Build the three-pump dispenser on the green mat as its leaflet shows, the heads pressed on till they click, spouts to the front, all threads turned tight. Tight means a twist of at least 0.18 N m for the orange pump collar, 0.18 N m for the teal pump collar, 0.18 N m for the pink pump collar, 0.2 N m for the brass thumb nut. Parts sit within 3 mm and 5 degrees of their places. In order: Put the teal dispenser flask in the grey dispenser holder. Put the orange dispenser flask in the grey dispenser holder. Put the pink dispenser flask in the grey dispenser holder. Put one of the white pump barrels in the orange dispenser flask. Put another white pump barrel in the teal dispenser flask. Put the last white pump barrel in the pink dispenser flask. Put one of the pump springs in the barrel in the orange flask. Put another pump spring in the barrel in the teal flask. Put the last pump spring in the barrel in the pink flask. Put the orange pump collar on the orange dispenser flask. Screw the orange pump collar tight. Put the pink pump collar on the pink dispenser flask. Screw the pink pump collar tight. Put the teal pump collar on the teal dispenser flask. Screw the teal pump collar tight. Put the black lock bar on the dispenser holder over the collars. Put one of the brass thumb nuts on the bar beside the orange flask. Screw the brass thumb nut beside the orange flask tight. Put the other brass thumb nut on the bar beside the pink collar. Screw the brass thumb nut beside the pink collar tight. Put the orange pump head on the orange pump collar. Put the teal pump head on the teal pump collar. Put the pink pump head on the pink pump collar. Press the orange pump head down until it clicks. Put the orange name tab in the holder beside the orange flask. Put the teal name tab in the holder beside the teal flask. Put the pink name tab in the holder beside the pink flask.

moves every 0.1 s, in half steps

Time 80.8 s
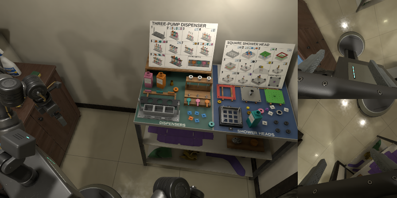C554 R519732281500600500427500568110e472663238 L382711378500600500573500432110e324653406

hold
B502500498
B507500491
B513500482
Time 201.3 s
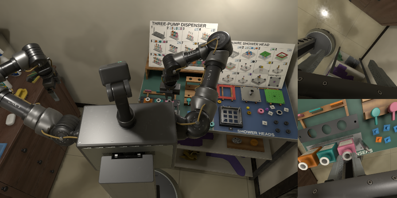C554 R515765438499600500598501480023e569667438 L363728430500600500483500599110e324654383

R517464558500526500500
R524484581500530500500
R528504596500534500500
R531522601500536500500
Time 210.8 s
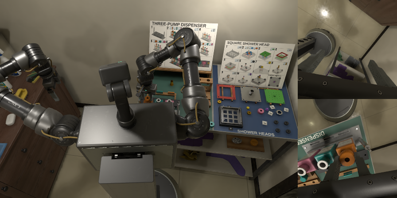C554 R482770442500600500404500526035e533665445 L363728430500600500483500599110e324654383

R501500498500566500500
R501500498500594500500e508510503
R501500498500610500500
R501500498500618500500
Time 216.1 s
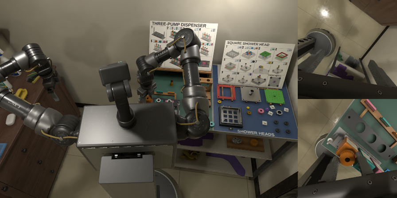C554 R482770442499600499563501578044e533666445 L363728430500600500483500599110e324654383

R500498500502378501500
R500498500500380500500
R500500500500380500500
R500500500502388501500e488482493
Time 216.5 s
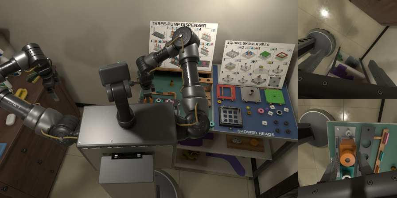C554 R482770442500600500479500598044e531663444 L363728430500600500483500599110e324654383

R500500500502402501500
R500500500500432500487
R500500500500468500500
hold
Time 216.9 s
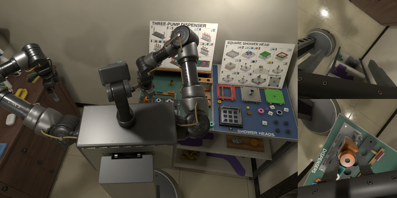C554 R482770442499600500442500581036e530660443 L363728430500600500483500599110e324654383

hold
hold
hold
R501500498500516500500
R501500498500544500500
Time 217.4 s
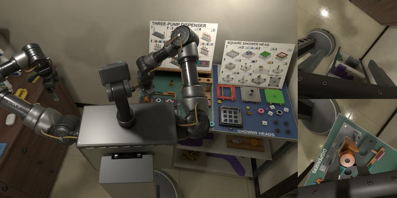C554 R482770442499600500446499584035e530660443 L363728430500600500483500599110e324654383

R500500500500574500500
R500500500498598499500e505510504
R501500498498612499500
R501500498500616500500
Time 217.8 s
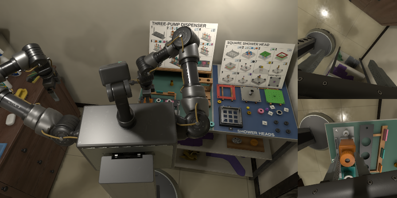C554 R482770442500600500509500600035e531663444 L363728430500600500483500599110e324654383

R501500498500618500500e508514506
R501500498497620500500
R498500499497618500500
R500500500497618500500e505514504
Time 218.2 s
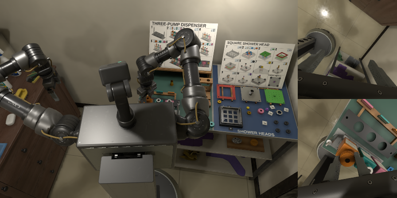C554 R482770442500600500583500556035e534667445 L363728430500600500483500599110e324654383

R498500499500616500500
R500500497500618500500
R500500497499616502500
R500500500499616502500e508512503
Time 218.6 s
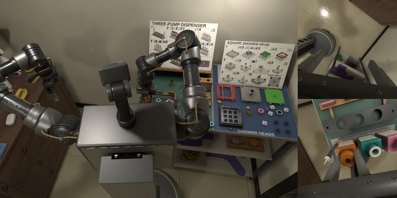C554 R482770442500600500596500473035e535670446 L363728430500600500483500599110e324654383

R500500500500620500500
R500500500500618500500
R500500500500618500500
R500500500497616500500e503514502
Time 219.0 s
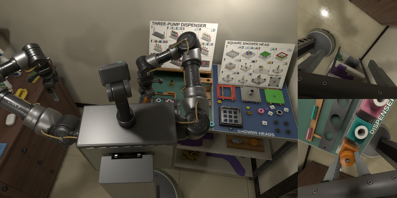C554 R482770442499600500541501409035e536673447 L363728430500600500483500599110e324654383

R500500500497618500500
R501500498500618500500
R501500498500618500500e503512502
R501500498497616500500
